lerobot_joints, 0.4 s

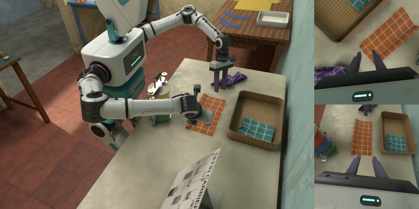R joints 116 47 -120 86 -41 60 -60, 538 -164 155, 9 58 -81, 99 -13 1, 46. L joints 111 36 -117 83 113 -66 3, 559 181 84, 11 -20 -97, -60 -80 10, 43. Torso joints 286. Base. Camera 661 -837 855, -33 67 -66, 92 39 -6
{"right_j1.pos": 116.4, "right_j2.pos": 47.1, "right_j3.pos": -120.0, "right_j4.pos": 85.6, "right_j5.pos": -41.1, "right_j6.pos": 60.5, "right_j7.pos": -60.4, "right_grip.pos": 36, "left_j1.pos": 110.5, "left_j2.pos": 36.4, "left_j3.pos": -117.4, "left_j4.pos": 83.3, "left_j5.pos": 113.5, "left_j6.pos": -65.7, "left_j7.pos": 3.0, "left_grip.pos": 33, "t1.pos": 286.4, "forward.pos": 0.0, "left.pos": 0.0, "turn_left.pos": 0.0}

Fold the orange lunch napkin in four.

{"right_j1.pos": 119.5, "right_j2.pos": 54.6, "right_j3.pos": -118.5, "right_j4.pos": 87.9, "right_j5.pos": -39.3, "right_j6.pos": 64.1, "right_j7.pos": -61.3, "right_grip.pos": 39, "left_j1.pos": 114.1, "left_j2.pos": 32.9, "left_j3.pos": -121.9, "left_j4.pos": 84.8, "left_j5.pos": 113.9, "left_j6.pos": -67.5, "left_j7.pos": 20.7, "left_grip.pos": 33, "t1.pos": 286.2, "forward.pos": 0.0, "left.pos": 0.0, "turn_left.pos": 0.0}
